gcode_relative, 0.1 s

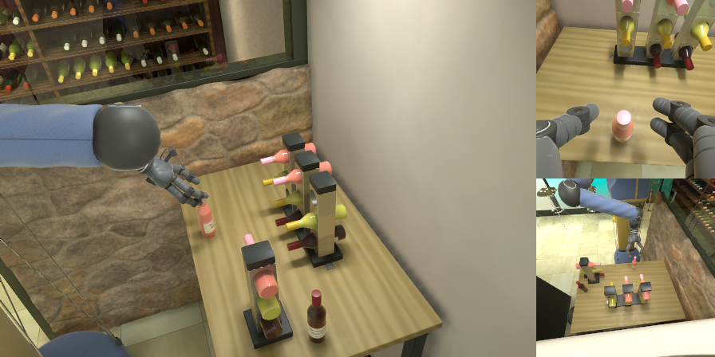R 720 -23 208, 68 0 -73, 1 -100 0, 72, tips 0 -48 176, 15 46 178, -15 46 178. Base. Camera 693 -1069 1010, 19 77 -61, 95 -30 -8

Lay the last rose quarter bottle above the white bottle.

G91 G1 X0.3 Y0.5 Z-5.5 A0.0 B0.0 C0.0 S69.3
M100 (thumb) 0.0 2.6 0.0
M100 (index) 0.0 -2.7 0.0
M100 (middle) 0.0 -2.7 0.0
M100 (base) 0.0 0.1 0.0
